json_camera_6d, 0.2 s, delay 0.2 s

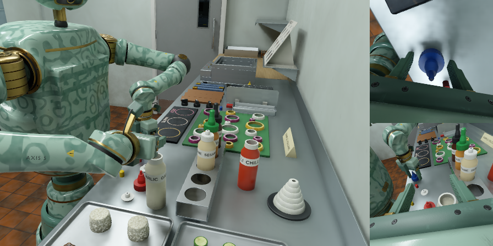R -95 39 694, 23 -8 97, 97 13 -22, 72. L -154 92 1025, -3 92 39, 71 29 -64, 68. Base. Camera 1387, 2 -92 -39
{"right": {"position": [-0.095, 0.039, 0.694], "rotation": [0.105, -0.989, -0.107, 0.967, 0.126, -0.222], "gripper": 0.072}, "left": {"position": [-0.154, 0.092, 1.025], "rotation": [0.704, -0.255, 0.663, 0.709, 0.293, -0.641], "gripper": 0.068}, "base": [0.000, 0.000, 0.000]}

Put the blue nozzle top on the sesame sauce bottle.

{"right": {"position": [-0.095, 0.039, 0.694], "rotation": [0.105, -0.989, -0.108, 0.967, 0.126, -0.222], "gripper": 0.072}, "left": {"position": [-0.153, 0.091, 1.025], "rotation": [0.705, -0.254, 0.662, 0.709, 0.292, -0.642], "gripper": 0.037}, "base": [0.000, 0.000, 0.000]}
